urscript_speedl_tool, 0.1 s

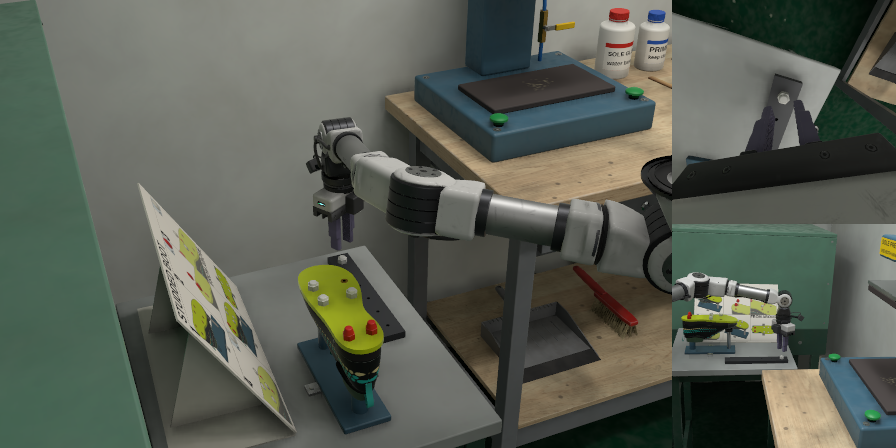R -18 869 1398, 0 100 1, 63 0 77, 26. Base. Camera 1717, -2 51 86, 100 3 0

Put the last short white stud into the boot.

speedl(in_tool([-0.002, 0.002, 0.093, 0.00, 0.00, 0.00]), a=5)
rq_move(194)
set_base([0.000, 0.000, 0.00])
